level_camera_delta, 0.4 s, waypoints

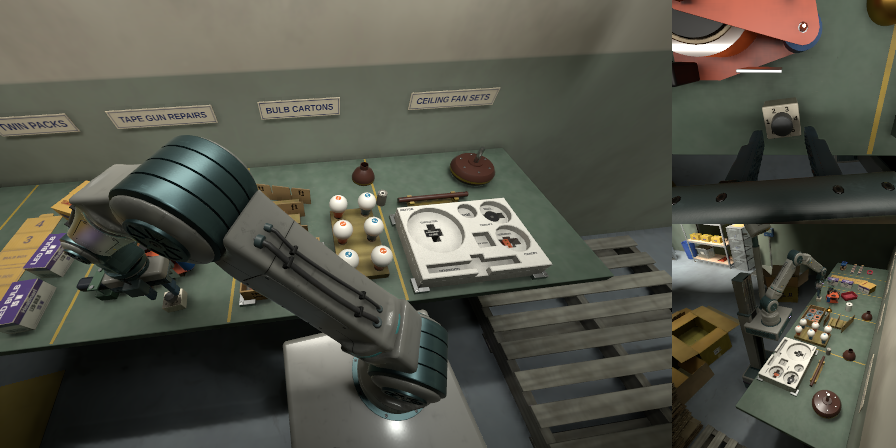R -418 592 256, 0 100 0, 98 0 22, 42. Base. Camera 668, 0 79 62, 100 0 0

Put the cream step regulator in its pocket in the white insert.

R498525504500500500497
